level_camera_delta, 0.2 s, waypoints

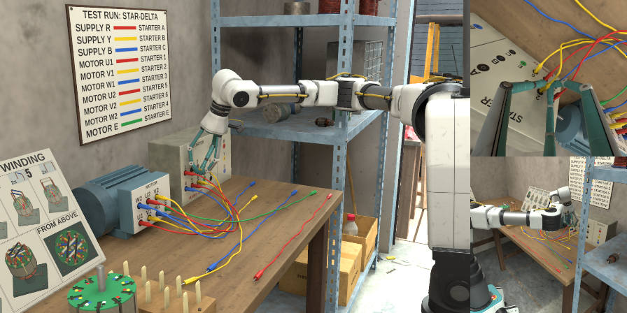R -115 423 1361, -32 93 16, -33 4 -94, 4, tips 0 -12 198, 5 4 197, -3 6 197. Base. Camera 533, 0 27 96, 100 1 0

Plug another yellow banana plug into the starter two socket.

R495500503500500500529t500527488i469481482m527479483 B500500500
